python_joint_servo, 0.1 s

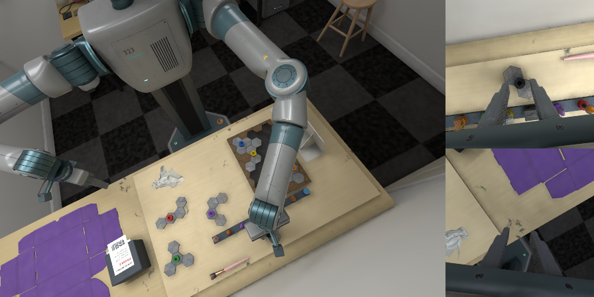R joints 112 87 -117 140 -94 86 -87, 358 -423 977, 0 0 -100, -65 -76 0, 42. L joints 92 11 -114 59 95 -63 49, 800 85 896, 20 0 -98, -1 -100 0, 42. Torso joints 744. Base. Camera 778 36 1700, -40 5 -91, 43 89 -14
right.servo_j([1.950, 1.523, -2.040, 2.437, -1.633, 1.497, -1.526])
right.gripper.move(0.042)
left.servo_j([1.598, 0.193, -1.993, 1.031, 1.658, -1.091, 0.848])
left.gripper.move(0.042)
torso.move(0.744)
base.move(0.000, 0.000, 0.000)

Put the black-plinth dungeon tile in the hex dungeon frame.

right.servo_j([1.950, 1.523, -2.040, 2.436, -1.633, 1.496, -1.527])
left.servo_j([1.594, 0.194, -1.997, 1.038, 1.643, -1.078, 0.861])
